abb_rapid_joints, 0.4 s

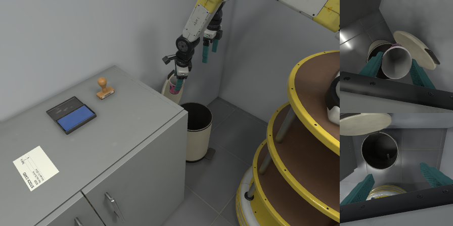R joints 3 67 10 73 -27 43 8, 715 -104 718, 0 1 -100, 22 -97 -1, 110. L joints -3 69 -8 83 10 11 40, 737 125 659, 29 -7 -95, 72 -64 27, 62. Camera 148 764 1328, 50 -49 -71, -72 -69 -2
T_ROB_R: MoveAbsJ [3.0,67.2,10.2,72.7,-27.1,43.4,8.4], vmax, fine, tool0;
T_ROB_R: g_MoveTo 110.0;
T_ROB_L: MoveAbsJ [-3.2,69.1,-7.6,83.1,9.9,11.0,39.9], vmax, fine, tool0;
T_ROB_L: g_MoveTo 62.4;

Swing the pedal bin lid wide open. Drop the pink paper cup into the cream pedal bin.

T_ROB_R: MoveAbsJ [3.1,67.3,10.3,72.6,-27.0,43.5,8.3], vmax, fine, tool0;
T_ROB_L: MoveAbsJ [-4.5,80.4,-5.9,78.8,11.9,0.9,41.1], vmax, fine, tool0;
T_ROB_L: g_MoveTo 61.3;
